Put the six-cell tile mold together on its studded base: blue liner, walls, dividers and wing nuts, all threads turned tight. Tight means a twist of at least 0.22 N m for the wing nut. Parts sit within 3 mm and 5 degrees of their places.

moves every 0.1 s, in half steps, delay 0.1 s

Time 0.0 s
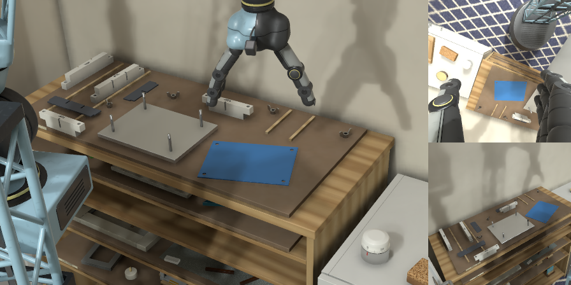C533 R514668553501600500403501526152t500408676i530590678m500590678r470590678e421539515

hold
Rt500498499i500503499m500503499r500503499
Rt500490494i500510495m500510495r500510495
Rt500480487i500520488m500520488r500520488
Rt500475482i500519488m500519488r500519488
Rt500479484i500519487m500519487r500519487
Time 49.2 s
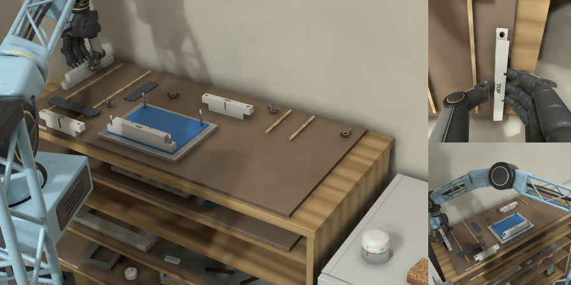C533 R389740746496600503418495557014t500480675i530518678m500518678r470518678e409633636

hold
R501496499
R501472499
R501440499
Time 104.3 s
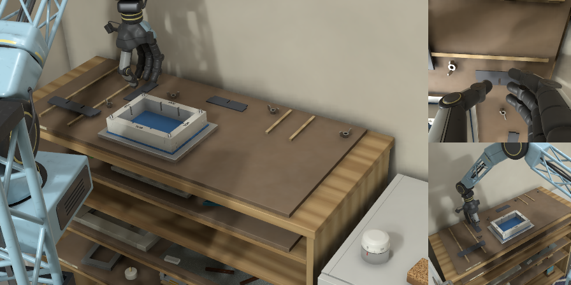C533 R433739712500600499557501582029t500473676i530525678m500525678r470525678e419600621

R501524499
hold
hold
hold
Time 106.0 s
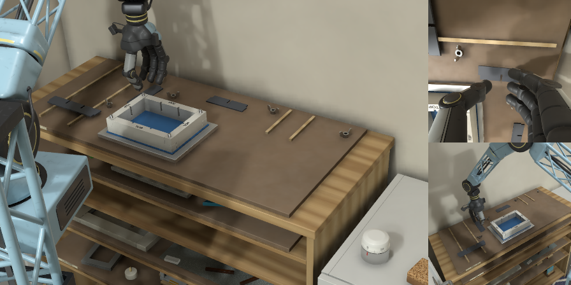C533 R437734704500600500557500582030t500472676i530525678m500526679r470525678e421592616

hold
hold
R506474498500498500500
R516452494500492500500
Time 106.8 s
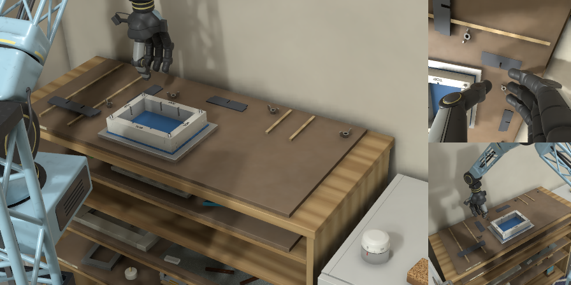C533 R446726702500600500538500593030t500472676i530525678m500526679r470525678e428588610

R590508471500430500500
R591508473500430500500
R591510473500430500500
R591510473500430500500
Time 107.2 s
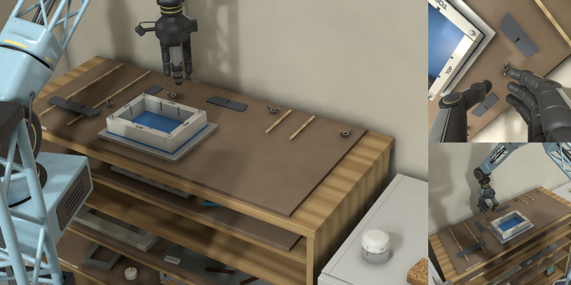C533 R465728696500600500487500599030t500472676i530525678m500526679r470525678e444591605

R589510474500430500500
R591508473501430501500
R591510473501430501500
R585508475500436500500
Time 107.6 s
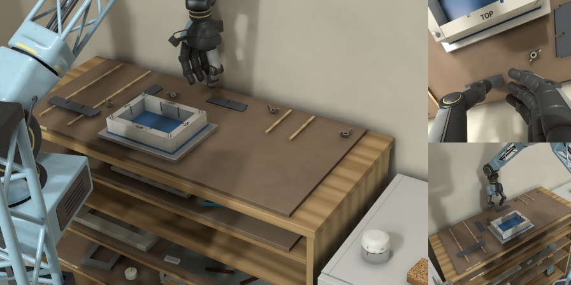C533 R484730690500600500440500580030t500472676i530525678m500526679r470525678e459596598

R552506483500460500500
R519502494500484500500
hold
hold
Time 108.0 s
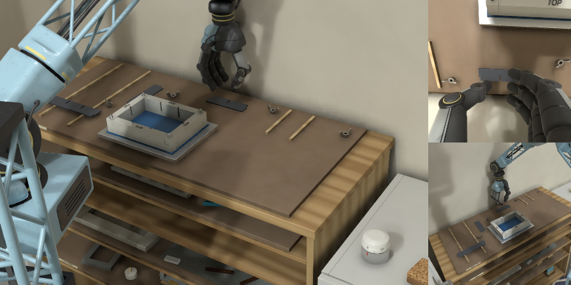C533 R496732687499600500418500557030t500472676i530525678m500526679r470525678e468600594

R501524501
R500546503
R498554504
R500542503500500497500
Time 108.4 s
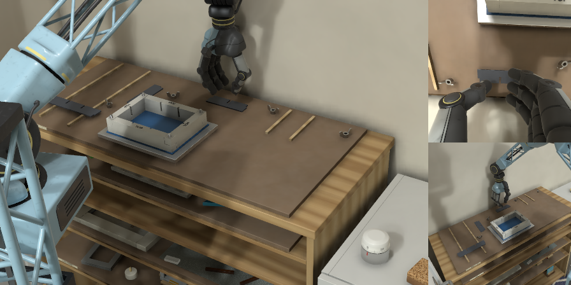C533 R496736687500600500418500557030t500472676i530525678m500526679r470525678e468603595

R500530500
R500522500
hold
hold
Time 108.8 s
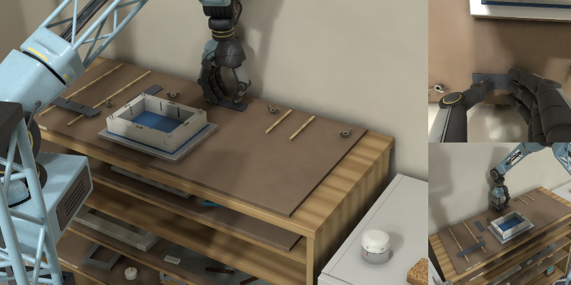C533 R496743688501600500418501557030t500472676i530525678m500525678r470525678e469606598

Rt500500499
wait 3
R502504496e509504495
R505504482
R509504465
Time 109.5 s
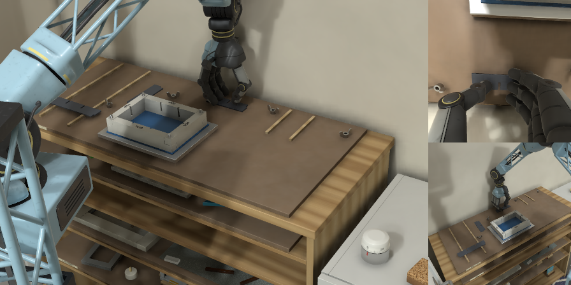C533 R496744687501600500418501557029t500473675i530525678m500525678r470525678e469607597

R510504457
R510504457
R510504457
R511504455
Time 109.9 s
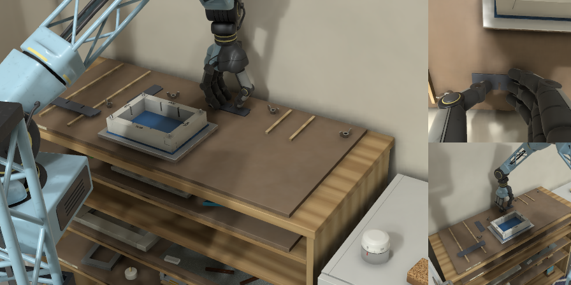C533 R498744680501600501418500557029t500473675i530525678m500525678r470525678e471603593

R513504454
R511504455
R508504455
R511504455
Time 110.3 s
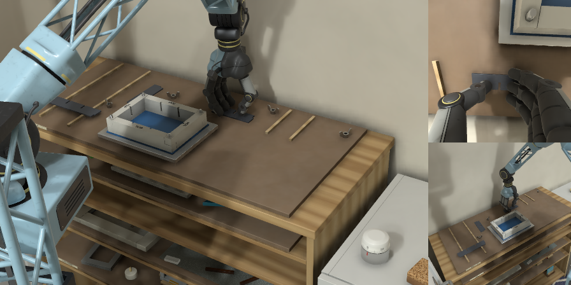C533 R500744672501600501418500557029t500473675i530525678m500525678r470525678e473599588

R511504455
R511504455
R511504455m500499500
R510504457
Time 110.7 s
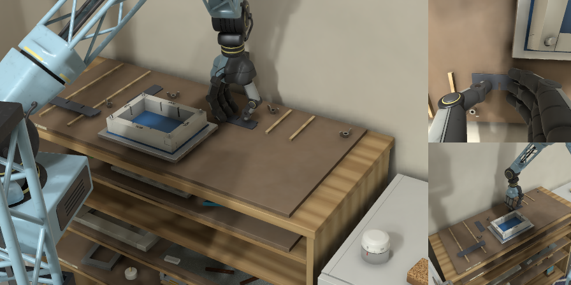C533 R502744663501600501418500557029t500473675i530525678m500525678r470525678e474595583

R511504455
R510504454
R508504455
R510504457t500500501m500500501
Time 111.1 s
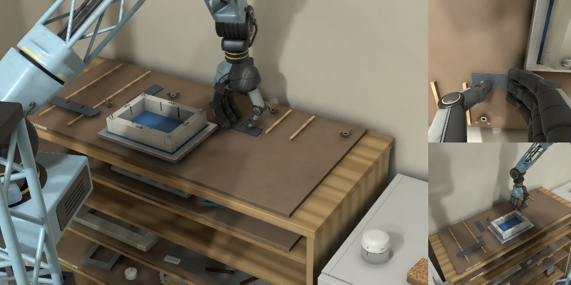C533 R504744654501600500418500557029t500473675i530525678m500525678r470525678e476592578

R510504459m500501501
R509504462
R508504464
R508504466
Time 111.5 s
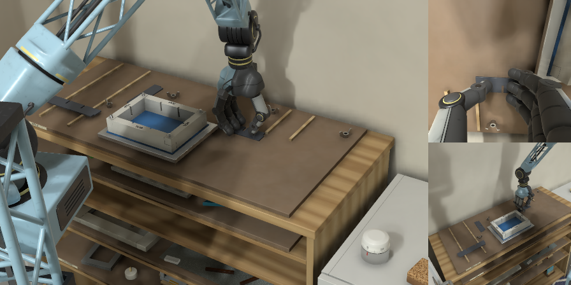C533 R506744646501600500418500557028t500473676i530525678m500525678r470525678e477589573

R504504478
R502500490
R500482497
R500462500m500501500
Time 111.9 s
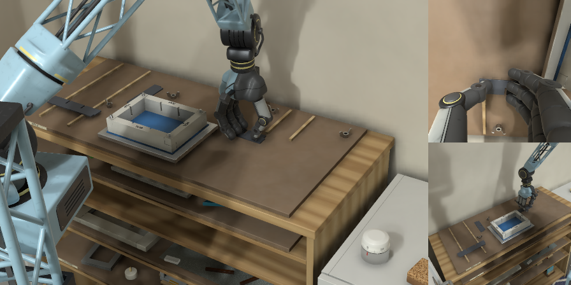C533 R507743641501600500418501557028t500473676i530525678m500525678r470525678e477588571

R499446499
R499448499
R500468500
Rm500499500
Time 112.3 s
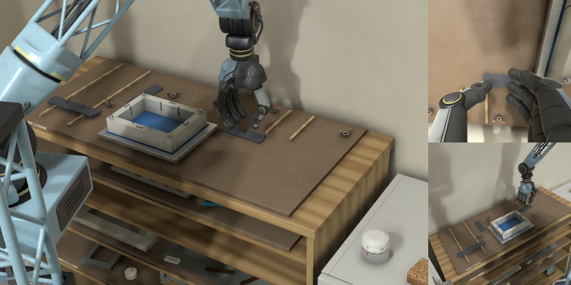C533 R507734641501600500418501557030t500473676i530525678m500526678r470525678e474582567

hold
hold
R500490500
R500482500
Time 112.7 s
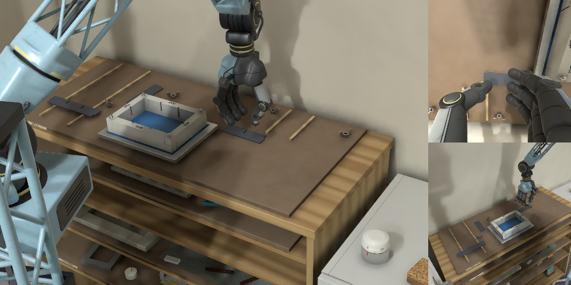C533 R507733641501600500418501557029t500473676i530525678m500525678r470525678e474581567

R500486500
hold
R500500500
hold
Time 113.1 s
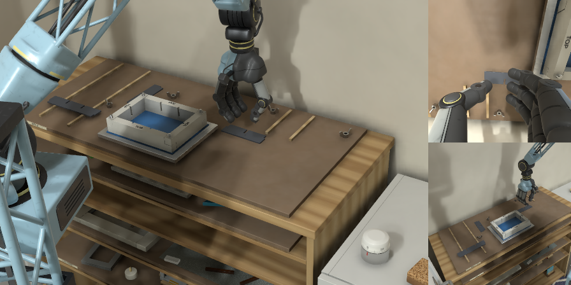C533 R507730641501600500418501557029t500473676i530525678m500525678r470525678e473580566

Ri500501500m500501500
Rt500491503i500514503m500510503r500515504
Rt500469507i500547504m500531506r500546504
Rt500448503i500575493m500549503r500578491
Rt500445497i500579478m500549498r500580477
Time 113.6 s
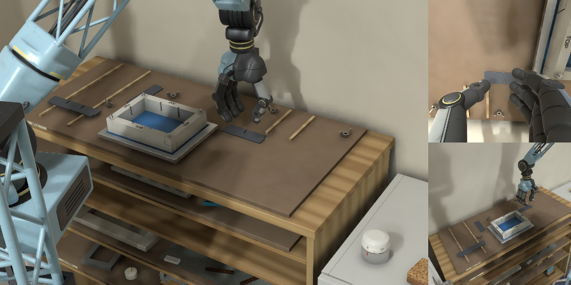C533 R507730641501600500418501557049t500464680i530542682m500536682r470542682e473580566

Rt500463494i500555475m500537494
Rt500480495
Rt500489496i500511491r500509492
hold
